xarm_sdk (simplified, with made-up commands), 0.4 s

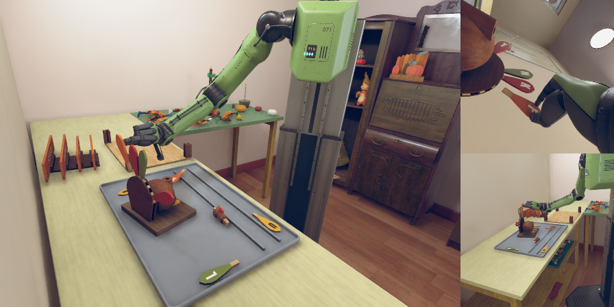R 540 -423 227, 96 -27 4, 22 85 47, 8, tips 15 32 124, 15 64 125, 6 45 63, -10 43 57. Base. Camera 1060 142 495, -85 -38 -37, -43 90 6
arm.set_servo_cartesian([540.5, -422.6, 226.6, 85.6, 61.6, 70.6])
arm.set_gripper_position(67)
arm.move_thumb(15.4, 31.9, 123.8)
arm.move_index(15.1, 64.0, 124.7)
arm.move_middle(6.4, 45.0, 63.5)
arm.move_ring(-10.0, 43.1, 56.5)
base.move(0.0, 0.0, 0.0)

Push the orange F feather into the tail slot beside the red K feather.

arm.set_servo_cartesian([539.4, -419.4, 220.6, 83.8, 61.7, 68.4])
arm.set_gripper_position(1)
arm.move_thumb(16.3, 45.5, 119.6)
arm.move_index(17.0, 50.9, 120.7)
arm.move_middle(6.4, 45.1, 64.1)
arm.move_ring(-10.0, 43.1, 56.4)
